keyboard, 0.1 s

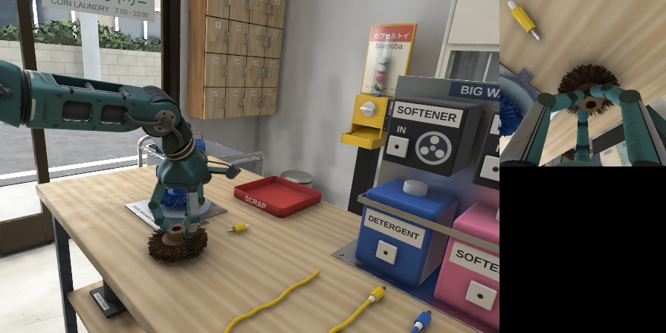R -107 317 593, 0 100 0, -51 0 -86, 22, tips 0 -6 149, 20 11 150, -26 15 152. Base. Camera 366, 2 30 95, 100 -7 0

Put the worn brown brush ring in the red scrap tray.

> d2 r20 w3 x15
